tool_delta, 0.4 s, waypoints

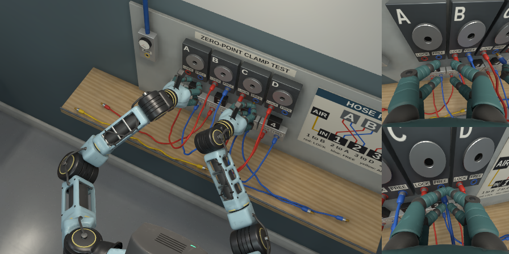R 207 1265 850, 58 38 72, 78 0 -63, 0, tips 19 -3 130, 19 6 133, -19 11 133, -19 -6 132. L 28 1235 916, 49 53 69, 82 0 -58, 17, tips 19 17 131, 19 -16 131, -19 -17 131, -19 17 131. Base. Camera 1559, 2 85 53, 100 -2 0

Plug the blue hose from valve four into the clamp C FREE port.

R504497511497502502501t500530477i500453454m500450456r500546457 L500500500500500500501t500500500i500500500m500500500r500500500
